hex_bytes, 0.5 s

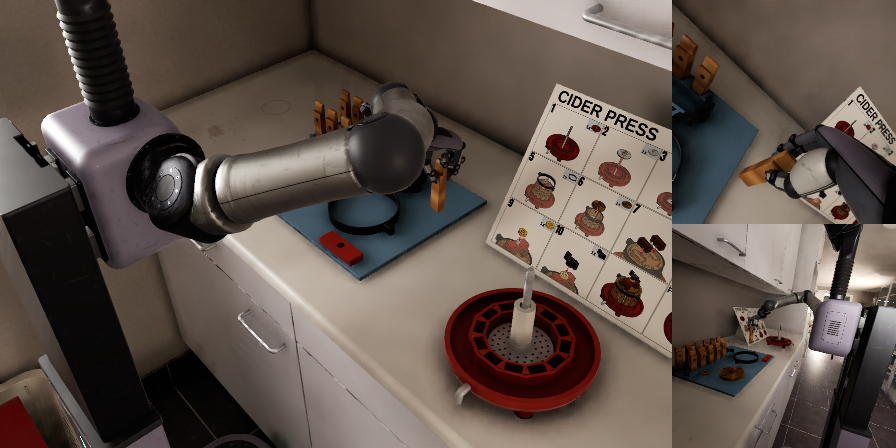R 129 724 1020, 0 100 3, 89 -1 46, 10, tips 13 28 104, 20 51 105, 5 51 105, -8 35 47. Base. Camera 868, -4 63 78, 100 7 0

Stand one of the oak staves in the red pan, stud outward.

22767E77D7DC8509A1FFF80080080080080080080080080080080D7F1800800800
